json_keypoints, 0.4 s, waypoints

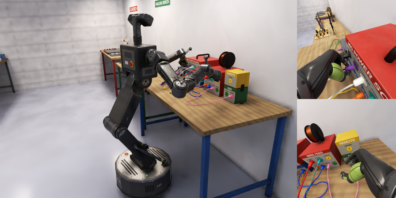R 466 -355 1017, 42 67 -61, 84 -54 -1, 19, tips 15 23 124, 15 71 125, 6 43 74, -10 40 66, -21 39 60. L 711 210 986, 49 -13 -86, -27 -96 -1, 4, tips 15 -34 124, 16 -59 125, 7 -46 62, -10 -43 56, -22 -42 51. Base. Camera -801 -1458 1457, 49 80 -34, 84 -54 -5
{"right": {"points": [415.2, -434.8, 1090.0, 449.7, -344.2, 1016.7, 482.4, -365.3, 1016.4], "thumb": [14.9, 23.2, 124.1], "index": [15.3, 70.9, 124.9], "middle": [6.1, 43.4, 73.7], "ring": [-9.6, 40.0, 65.7], "little": [-21.1, 38.8, 59.7]}, "left": {"points": [652.0, 225.9, 1089.2, 707.5, 198.7, 985.7, 713.9, 221.6, 985.8], "thumb": [14.5, -33.6, 123.6], "index": [15.6, -59.2, 125.2], "middle": [6.9, -45.6, 62.4], "ring": [-10.1, -42.8, 55.7], "little": [-22.0, -42.0, 50.5]}, "base": [0.0, 0.0, 0.000]}

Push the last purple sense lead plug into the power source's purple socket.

{"right": {"points": [415.1, -434.8, 1090.1, 449.7, -344.3, 1016.7, 482.3, -365.3, 1016.4], "thumb": [14.8, 23.5, 124.0], "index": [15.1, 70.5, 124.9], "middle": [6.1, 43.6, 74.0], "ring": [-9.6, 40.1, 65.3], "little": [-20.8, 38.7, 59.7]}, "left": {"points": [649.4, 227.0, 1088.3, 705.3, 201.7, 984.7, 710.7, 220.9, 984.8], "thumb": [18.3, -56.3, 114.7], "index": [20.2, -35.6, 114.2], "middle": [6.8, -45.6, 62.5], "ring": [-10.5, -43.1, 55.0], "little": [-21.4, -41.6, 51.0]}, "base": [0.1, -0.1, 0.000]}
